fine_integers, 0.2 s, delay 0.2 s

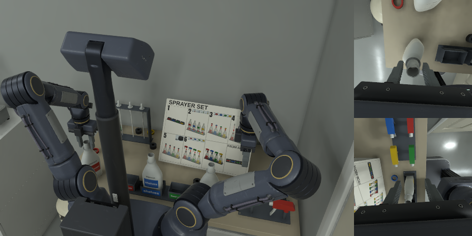R 298 -329 1136, 0 0 -100, -100 -4 0, 52. L 342 321 1035, 0 0 -100, 0 -100 0, 42. Base. Camera -577 -304 1891, 80 20 -57, 24 -97 -1
29850,-32904,113636,-22679,21731,-26,5214,34169,32146,103490,-31413,-4,60,4243,0,0,0

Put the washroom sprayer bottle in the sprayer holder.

29842,-32904,113640,-22679,21731,-21,5214,34192,32124,103551,-31412,0,66,23,9,8,1
